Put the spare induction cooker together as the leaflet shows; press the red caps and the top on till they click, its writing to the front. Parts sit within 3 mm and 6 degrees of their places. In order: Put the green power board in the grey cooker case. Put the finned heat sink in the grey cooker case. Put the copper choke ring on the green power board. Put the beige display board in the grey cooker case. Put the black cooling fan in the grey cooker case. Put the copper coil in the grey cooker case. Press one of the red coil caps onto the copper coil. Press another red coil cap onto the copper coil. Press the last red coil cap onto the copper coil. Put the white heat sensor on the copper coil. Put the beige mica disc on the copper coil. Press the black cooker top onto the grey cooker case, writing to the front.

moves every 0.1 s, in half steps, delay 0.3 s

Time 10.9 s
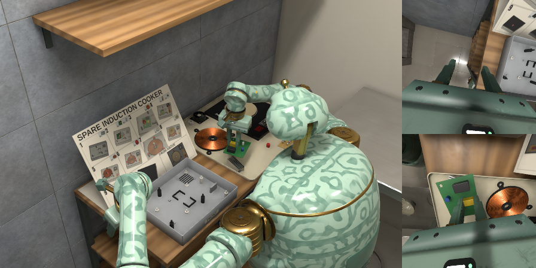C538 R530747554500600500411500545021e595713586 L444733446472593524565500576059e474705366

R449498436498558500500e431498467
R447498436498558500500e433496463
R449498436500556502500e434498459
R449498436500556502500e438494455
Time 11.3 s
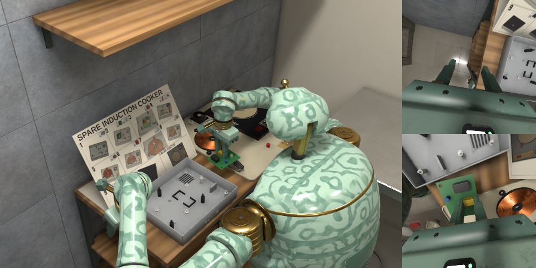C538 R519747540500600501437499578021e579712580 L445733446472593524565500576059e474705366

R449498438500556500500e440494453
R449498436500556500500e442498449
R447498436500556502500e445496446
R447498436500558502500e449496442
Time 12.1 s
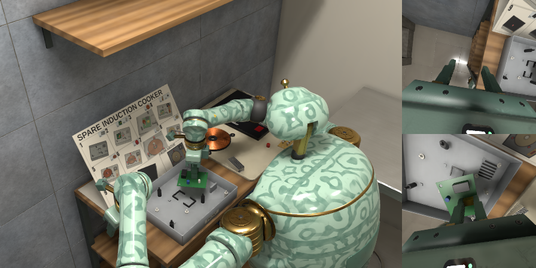C538 R496746513499600501518499598021e552710559 L445733446472593524565500576059e474705366

R458510447500546502500e469500440
R469524462500536502500e480506457
R482530481498520502500
R495530492
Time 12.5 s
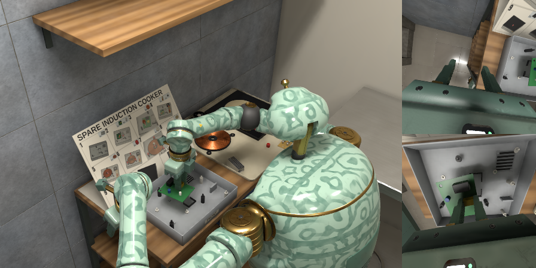C538 R484747499499600501556500583021e542707544 L445733446472593524565500576059e474705366

R500518500
hold
hold
R502500500
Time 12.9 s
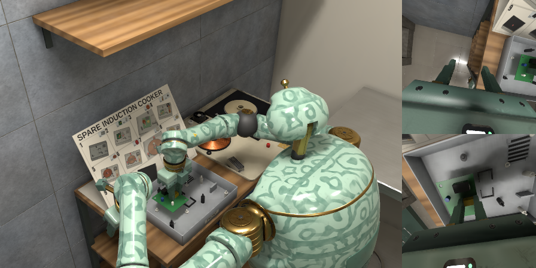C538 R481753496498600501565501576021e539710538 L445733446472593525565500576059e474705366

hold
R506508498502500500500
R508518495504500500500
R506526498
R502530500
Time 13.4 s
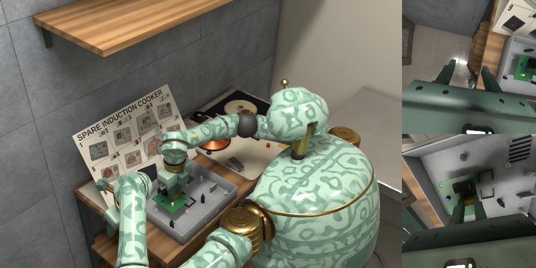C538 R481753496498600501565501576021e540710539 L444733446472593525565500576059e474705366

R502530500
R502526500
R502514498
hold
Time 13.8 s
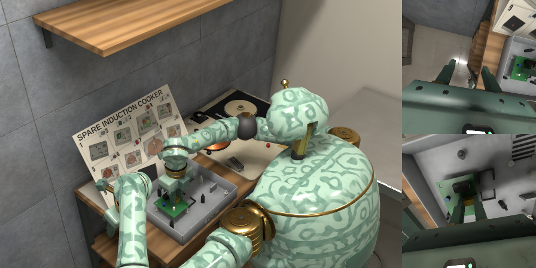C538 R482759495498600502565499576021e540714539 L444733446472593525565500576059e474705366

hold
hold
hold
hold
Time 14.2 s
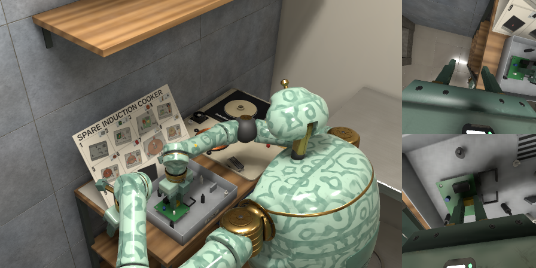C538 R482762495498600502565499576021e540716539 L444733446472593525565500576059e474705366

hold
hold
R502504500
R502510500502498500500
R500514500
R500514500
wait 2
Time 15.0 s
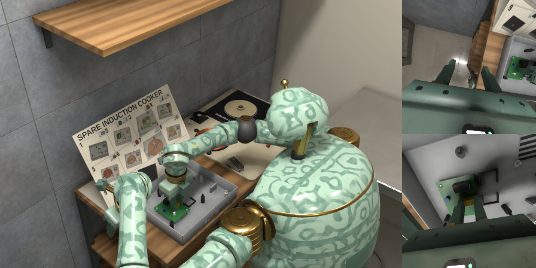C538 R482764495498600503565499576021e540716539 L444733446472593525565500576059e474705366

hold
R502500500500500500510
hold
hold
hold
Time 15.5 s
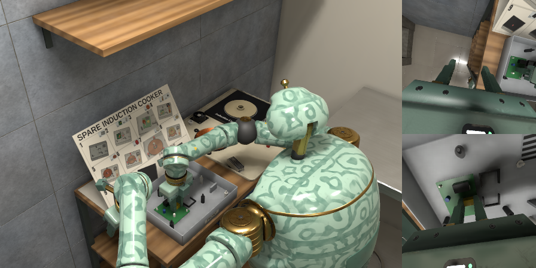C538 R482765495498600503565499576021e540717538 L444733446472593525565500576059e474705366

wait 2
R500480500
R500456500
R502430500
R508416505500496502511
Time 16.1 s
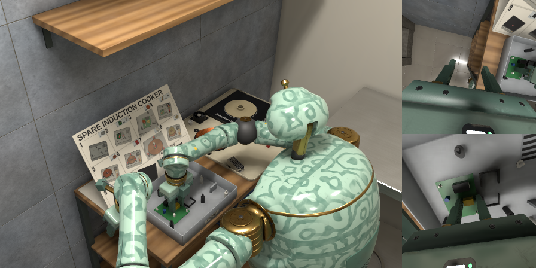C538 R482766495498600503565499576031e540717538 L444733446472593525565500576059e474705366

R526432526498484502500
R546458546496470502521
R555480558496464504500
R559494559498462506531
